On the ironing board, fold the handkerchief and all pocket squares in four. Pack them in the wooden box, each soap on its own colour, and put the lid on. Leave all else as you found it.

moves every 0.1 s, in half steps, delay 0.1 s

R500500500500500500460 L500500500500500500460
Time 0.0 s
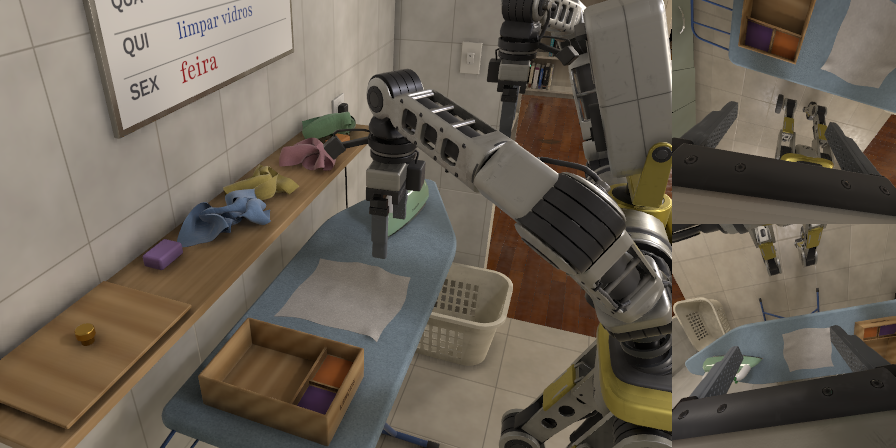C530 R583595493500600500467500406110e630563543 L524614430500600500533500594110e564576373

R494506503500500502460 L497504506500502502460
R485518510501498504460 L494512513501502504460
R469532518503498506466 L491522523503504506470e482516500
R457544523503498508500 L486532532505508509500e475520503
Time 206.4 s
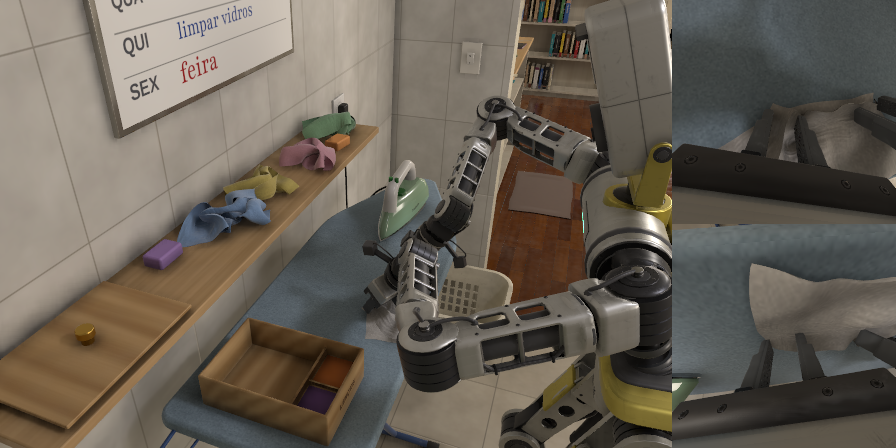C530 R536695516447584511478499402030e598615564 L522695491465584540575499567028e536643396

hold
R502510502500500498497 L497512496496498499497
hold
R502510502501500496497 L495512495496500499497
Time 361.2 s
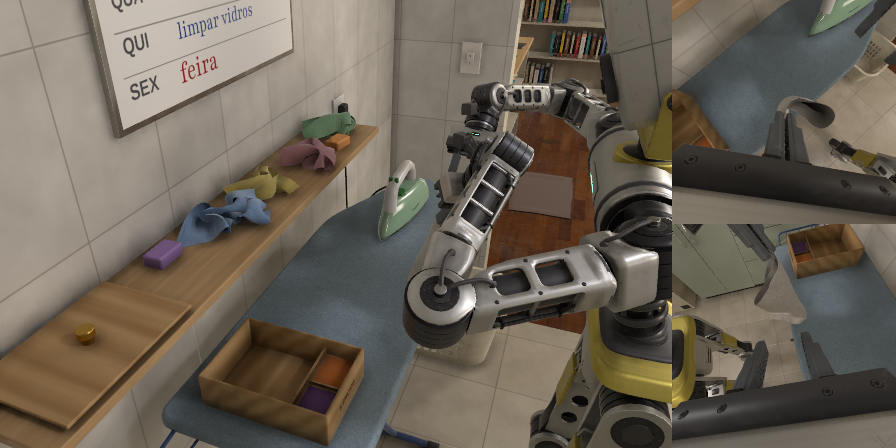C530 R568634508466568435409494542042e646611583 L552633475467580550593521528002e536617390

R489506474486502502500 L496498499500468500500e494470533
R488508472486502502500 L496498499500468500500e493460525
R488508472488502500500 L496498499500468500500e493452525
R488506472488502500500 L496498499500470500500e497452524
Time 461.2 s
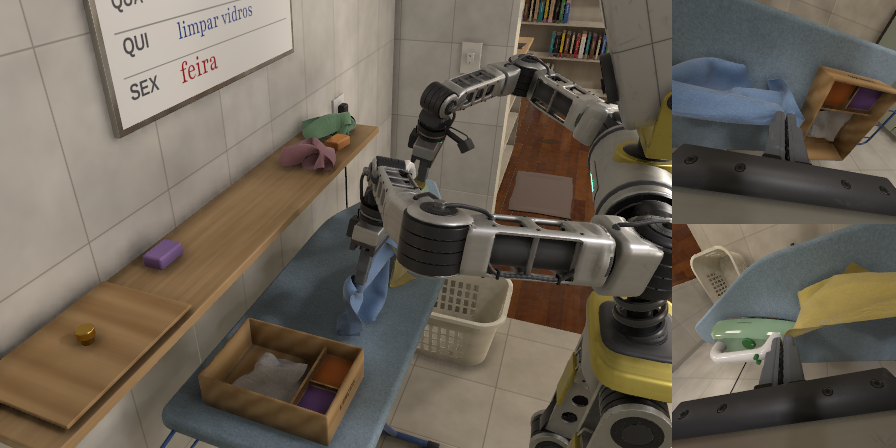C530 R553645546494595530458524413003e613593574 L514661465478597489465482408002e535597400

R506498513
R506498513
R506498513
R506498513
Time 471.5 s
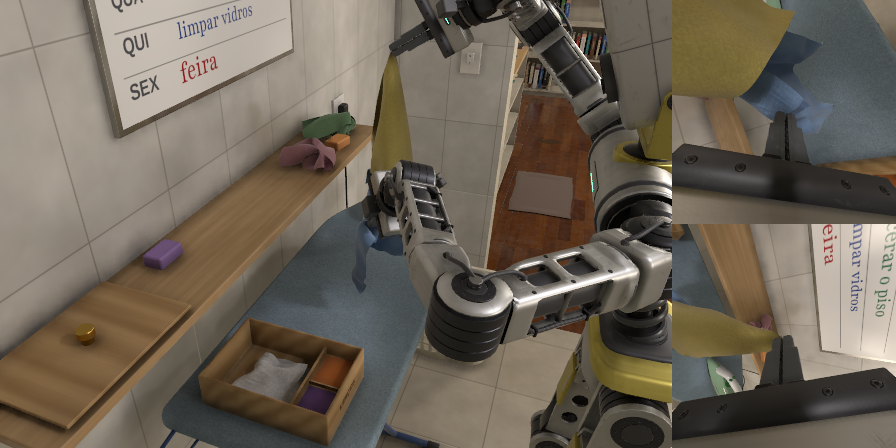C530 R530561505423553535450415519001e605556545 L520636481476570567518571432002e540605373

hold
hold
hold
hold
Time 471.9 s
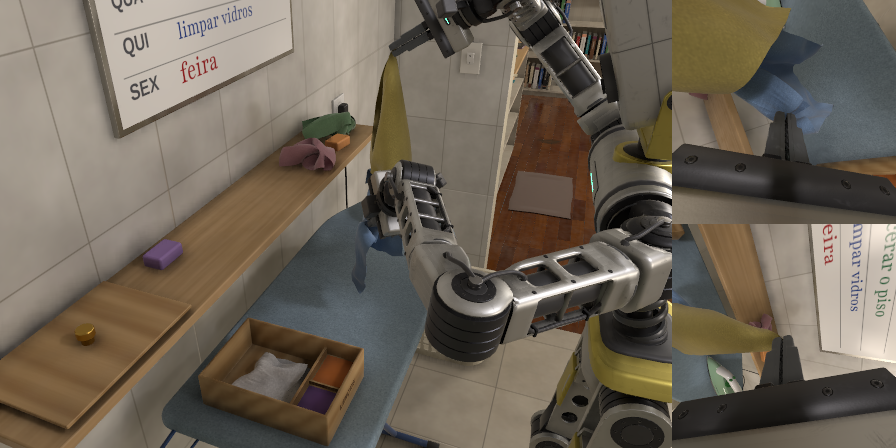C530 R530561505423553535450415519001e605556545 L520636481476570567518571432002e540605373

hold
hold
hold
hold
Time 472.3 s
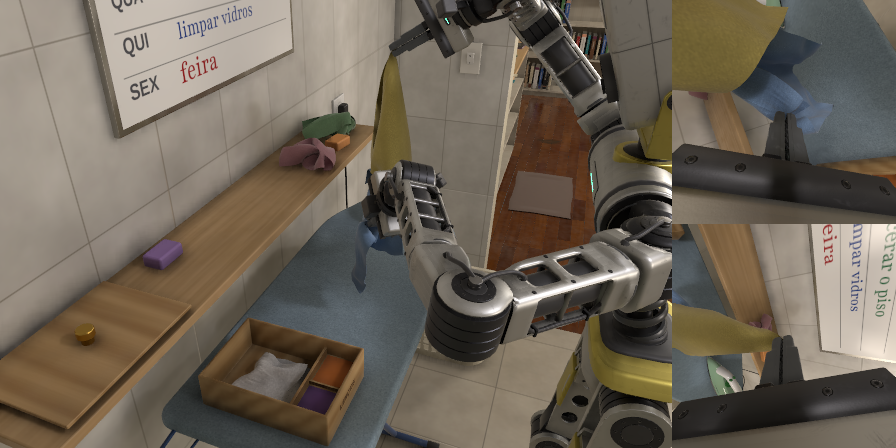C530 R530561505423553535450415519001e605556545 L520636481476570567518571432002e540605373

hold
hold
hold
hold
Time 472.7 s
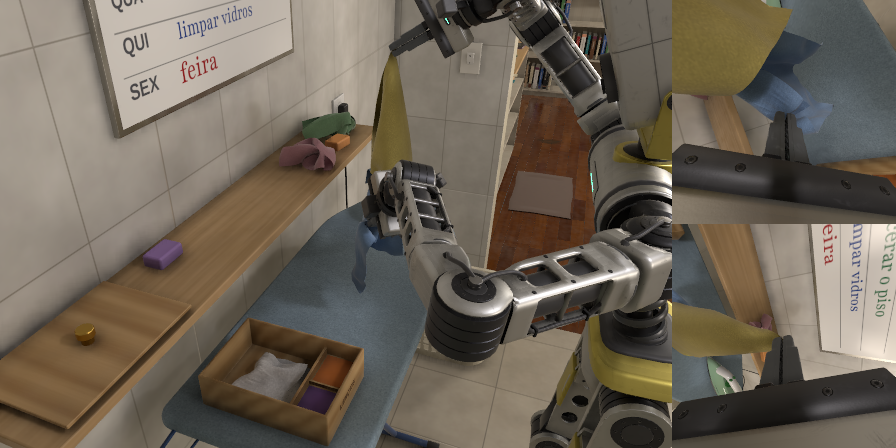C530 R530561505423553535450415519001e605556545 L520636481476570567518571432002e540605373

hold
hold
hold
L500500500500500500533
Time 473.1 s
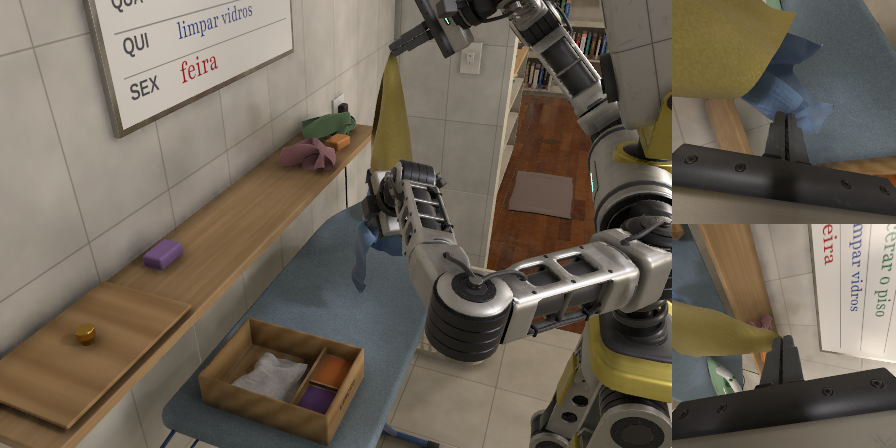C530 R530561505423553535450415519001e605556545 L520636481476570567518571432002e540605373

hold
hold
hold
hold
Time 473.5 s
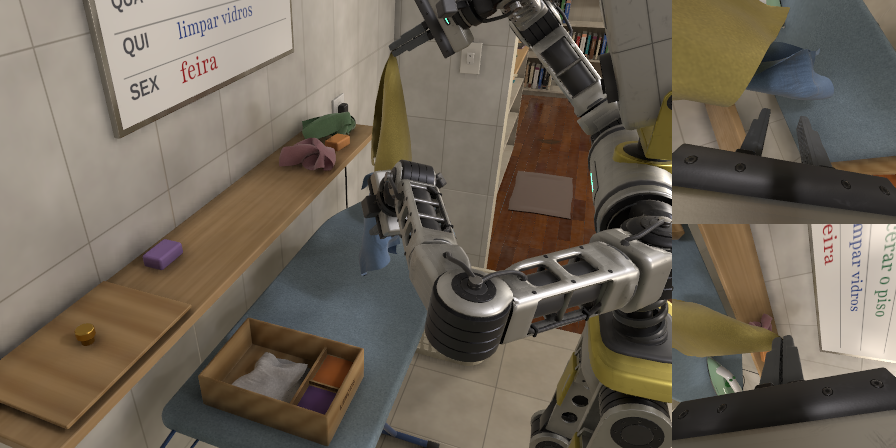C530 R530561505423553535450415519001e605556545 L520636481476570567518571432035e540605373

hold
hold
L503494496
L506488489
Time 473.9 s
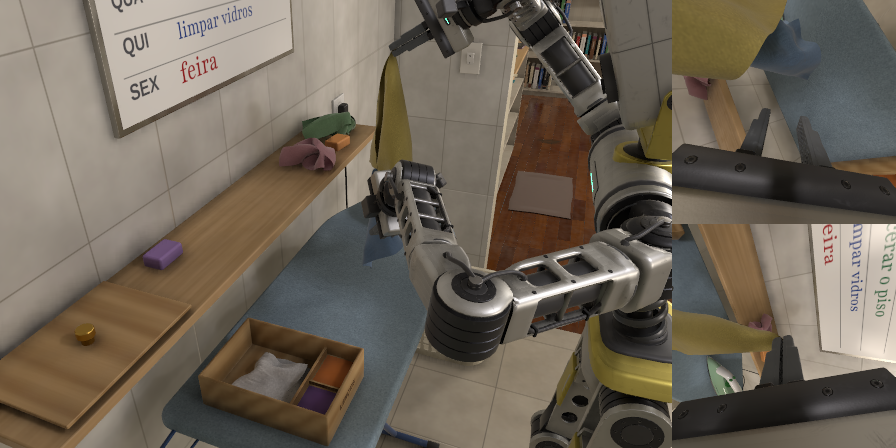C530 R530561505423553535450415519001e605556545 L520636481476570567518571432035e540605373

L507478479
L510468471
L512470471500502502500
L509484479499504504500
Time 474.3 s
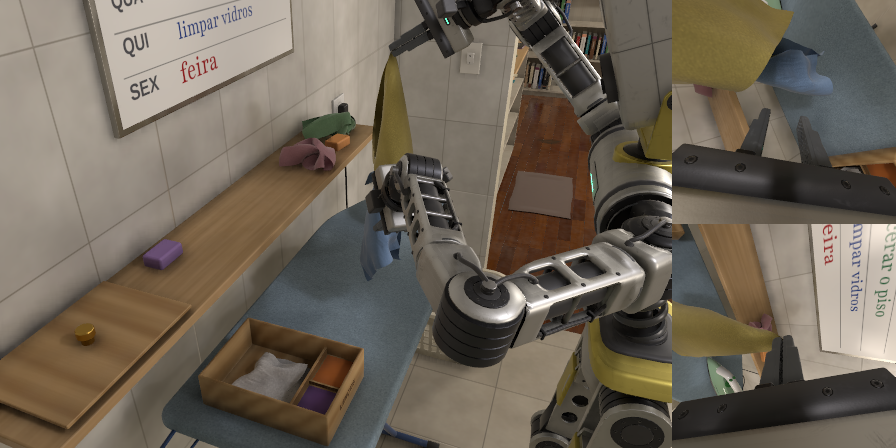C530 R530561505423553535450415519001e605556545 L522631476476570568517572432035e542604369

L506494487497508508500
L505500491494512513500
L503504490494514517500
L503506492496518518500
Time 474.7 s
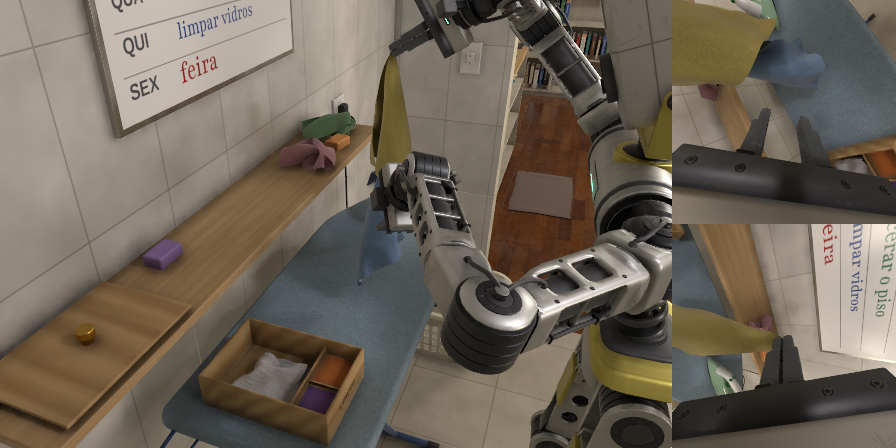C530 R530561505423553535450415519001e605556545 L523629473476570567509571430035e544603365

L503506492493520519500
L503508492493520521500
L503508494493520523500
L503510496493522523500
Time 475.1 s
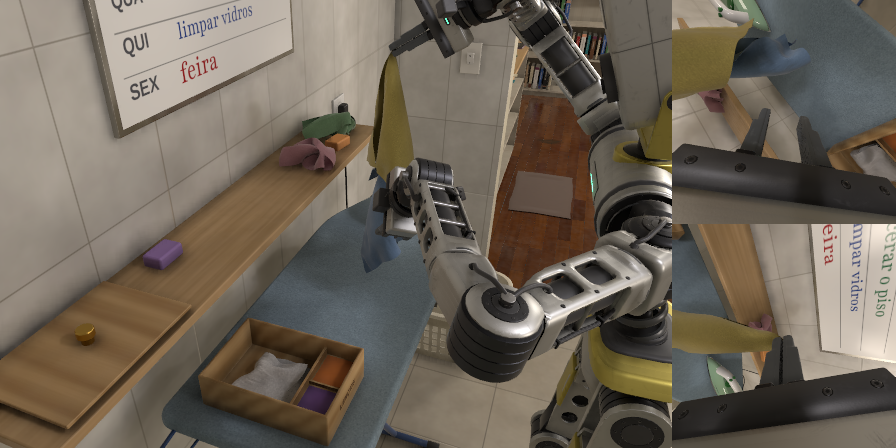C530 R530561505423553535450415519001e605556545 L524631472475569568489568427035e546604363

L503510496493522523500
L501512494493524525500e508498489
L501514494490524527500
L501514496492524527500
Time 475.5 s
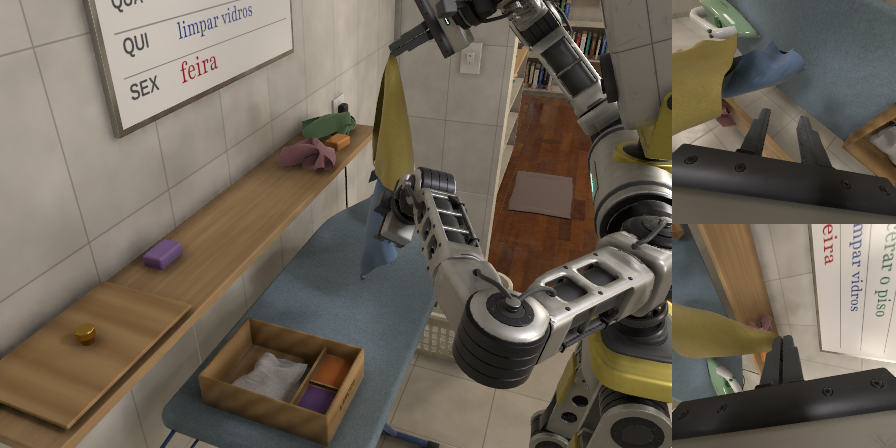C530 R530561505423553535450415519001e605557545 L524633470474568569461558428035e547604361

L502514498492526527500
L502516498492526527500
L503516496492524527500
L501518496492524527500
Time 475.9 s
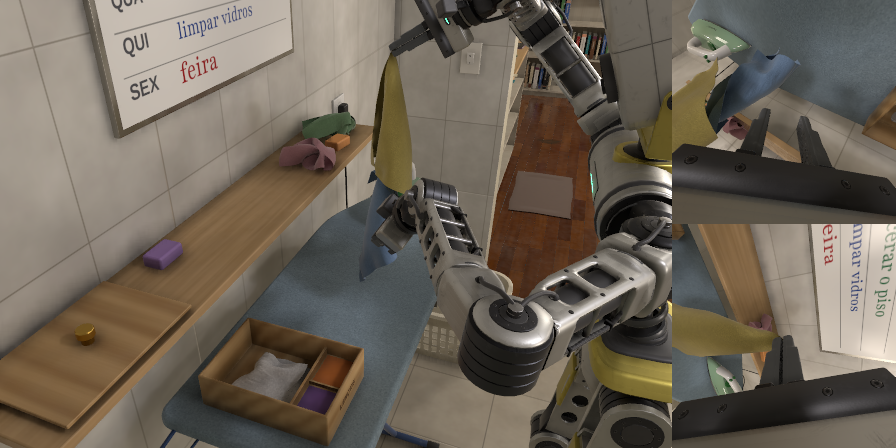C530 R530561505423553535450415519001e605557545 L525637470473566570437543435035e548605360

L500520498494524527500
L502520498495522526500
L502518498495522526500
L502520498497520524500
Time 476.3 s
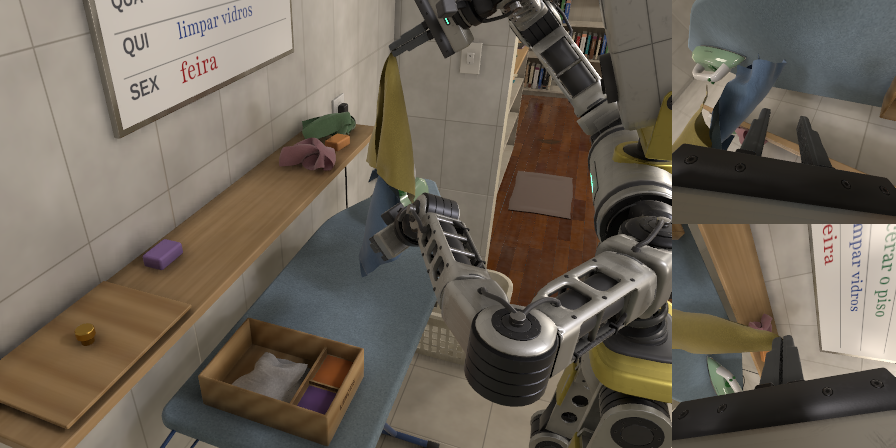C530 R530561505423553535450415519001e605557545 L525640469472564572421528445035e549607358

L504522499499520524500
L504522499499518522500
L504522499499518520500
L504522501499516520500
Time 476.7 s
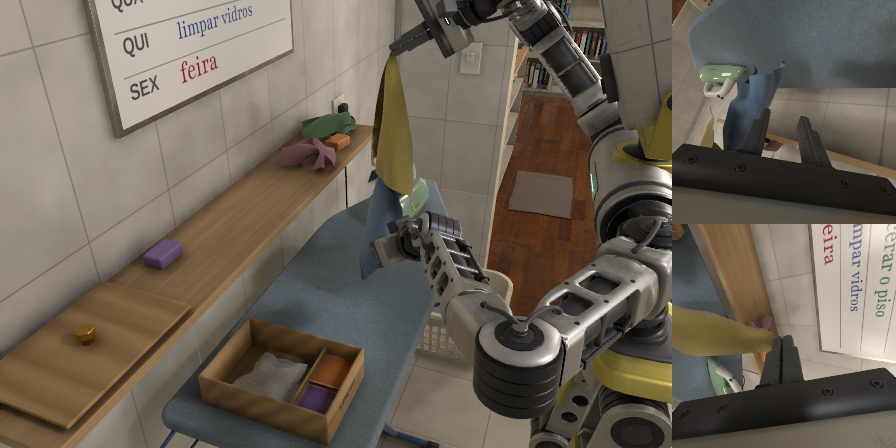C530 R530561505423553535450415519001e605557545 L526646469472559575409510459035e551609356

L506526501504512517500
L508528501508510513500
L509534505513508510500
L511540509517504508500
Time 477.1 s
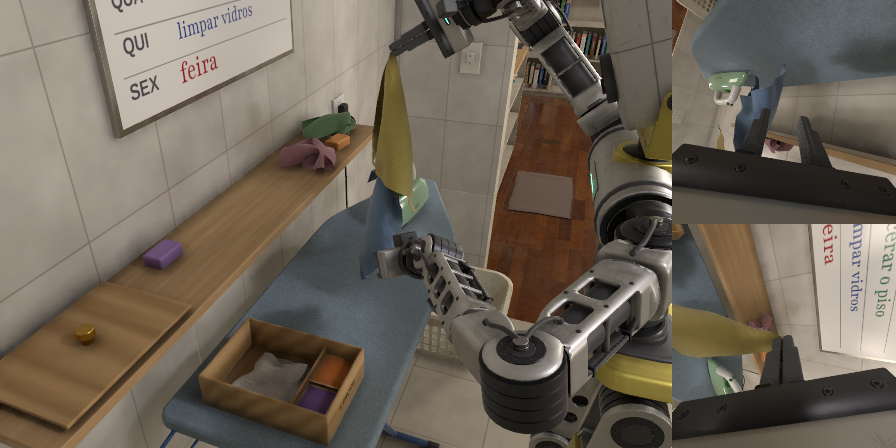C530 R530561505423553535450415519001e605557545 L527651469473553580405500468035e552613354

L511546511517502506500
L513546512516502504500
L513540512514502504500
L509530507512502504500
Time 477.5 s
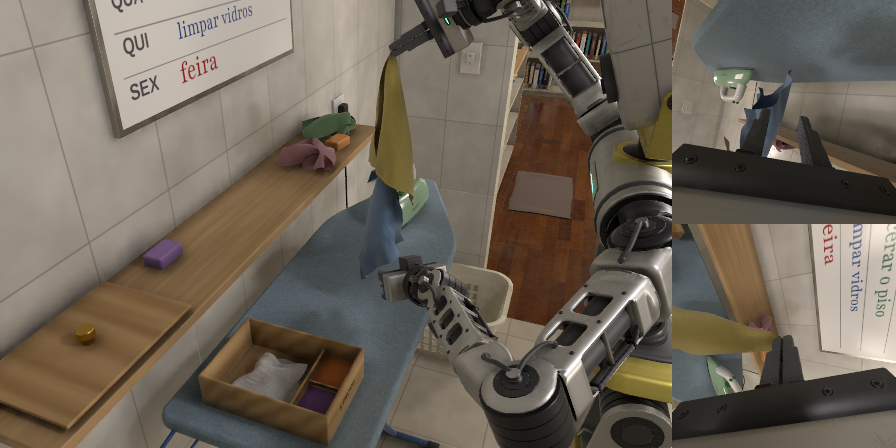C530 R530561505423553535450415519001e605557545 L530661472473542587405500470035e555623354

L503518504
L502506502
hold
hold
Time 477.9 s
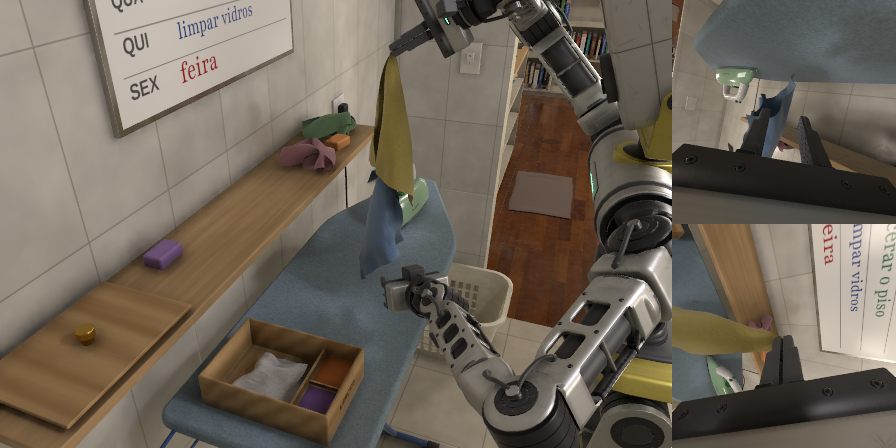C530 R530561505423553535450415519001e605557545 L531664473473538589404500471035e557629354

hold
hold
hold
hold
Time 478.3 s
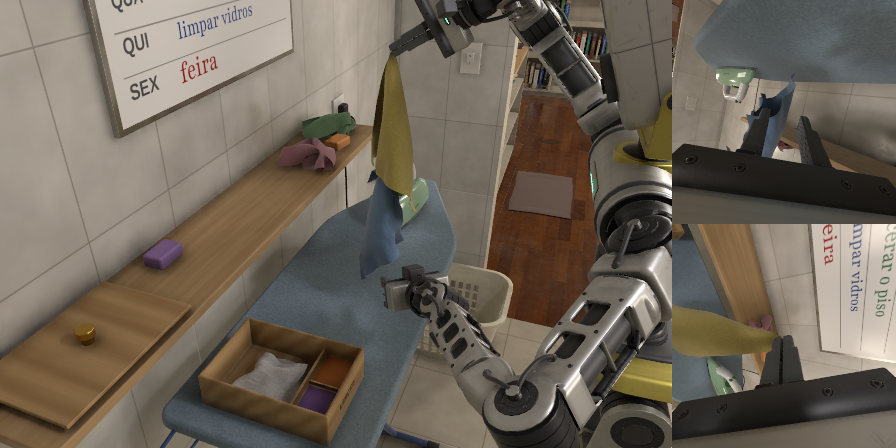C530 R530561505423553535450415519001e605557545 L531664473473538588404500471035e557629354

hold
hold
hold
hold
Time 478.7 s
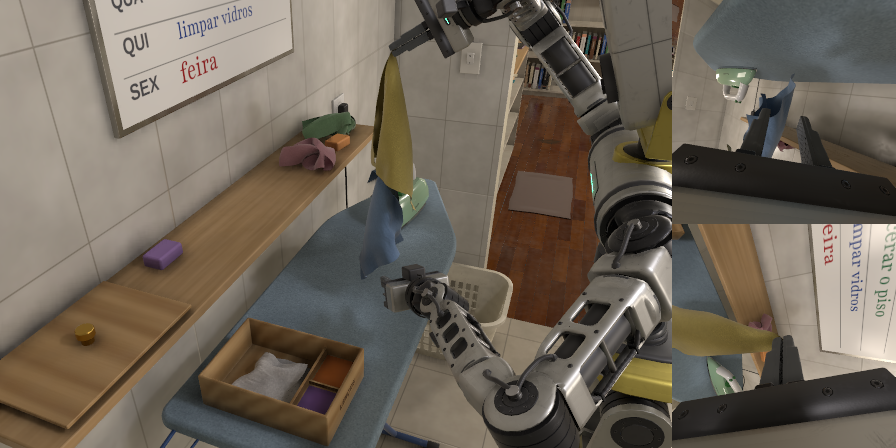C530 R530561505423553535450415519001e605557545 L531664473473538588404500470035e557629354

hold
hold
hold
hold
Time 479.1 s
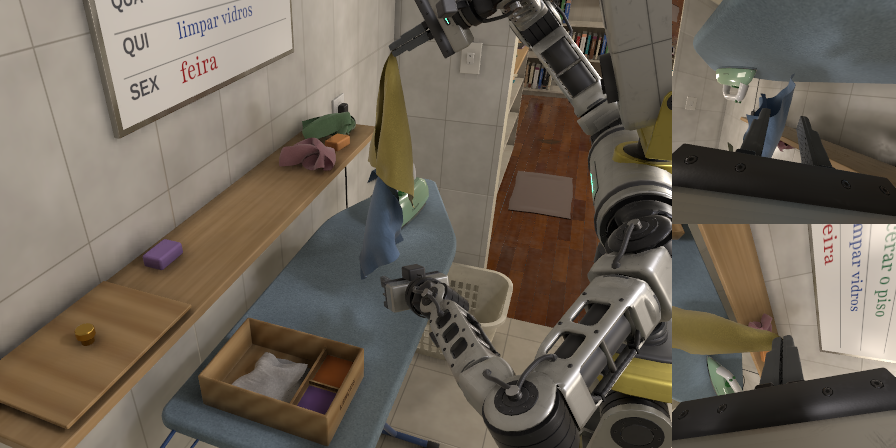C530 R530561505423553535450415519001e605557545 L531664473473538588404500470035e557629354

hold
hold
hold
hold
